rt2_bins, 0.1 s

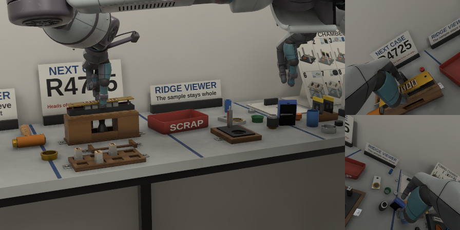R 601 10 961, 0 0 -100, 100 0 0, 18, tips 22 31 153, 23 84 155, 9 54 93. L 616 584 921, 2 -3 -100, -96 -28 -1, 17, tips 21 -32 153, 23 -83 154, 9 -56 79. Base. Camera -892 609 1240, 96 -15 -24, -16 -99 -1

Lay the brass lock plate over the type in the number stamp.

0 128 128 128 128 128 128 216 128 128 128 128 128 128 128 128 128 128 128 128 128 128 128 249 128 128 128 128 128 128 128 128 128 128 128 128
